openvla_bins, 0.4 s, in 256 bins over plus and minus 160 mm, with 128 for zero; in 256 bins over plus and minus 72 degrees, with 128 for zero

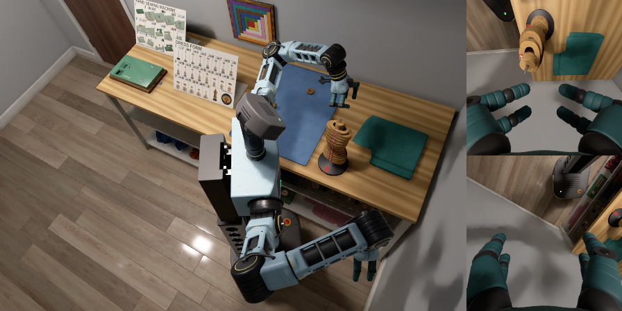R 355 278 960, 16 50 85, 1 -86 50, 112, tips 19 -66 131, 19 66 131, -19 66 131, -19 -66 131. L 445 -199 1320, 43 67 60, 60 -72 36, 35, tips 19 26 110, 19 -26 110, -19 -26 111, -19 26 110. Base. Camera 1504, -16 -50 -85

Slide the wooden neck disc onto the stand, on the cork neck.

128 128 128 128 128 128 255 128 128 128 128 128 128 128 128 128 128 128 128 108 68 173 129 113 113 80 128 128 128 128 128 128 128 128 128 128 128 128 128 128 128
